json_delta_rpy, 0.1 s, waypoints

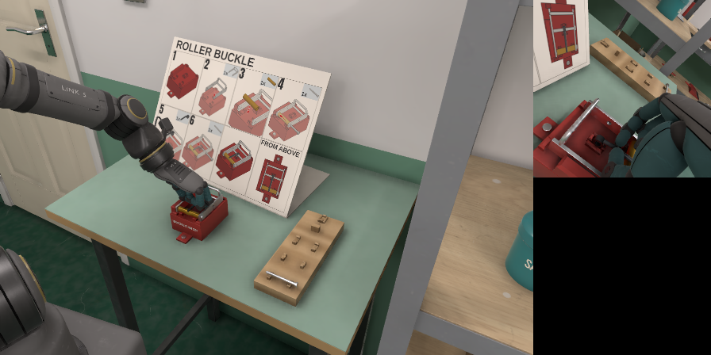R 436 -60 51, 17 -1 -99, -21 -98 -2, 0, tips 15 28 90, 16 45 91, 5 37 55. Base. Camera -126 -399 573, 77 27 -58, 33 -95 0

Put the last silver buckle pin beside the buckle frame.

{"arm": {"position": {"x": -0.2, "y": 0.4, "z": 0.5}, "grip": 0.10, "thumb": {"thumb_x": 0.0, "thumb_y": -4.0, "thumb_z": 0.0}, "index": {"index_x": -1.0, "index_y": 8.0, "index_z": 0.0}, "middle": {"middle_x": 0.0, "middle_y": 0.0, "middle_z": 4.0}}, "base": {"forward": 0.5, "left": -0.3, "turn_left": 0.0}}
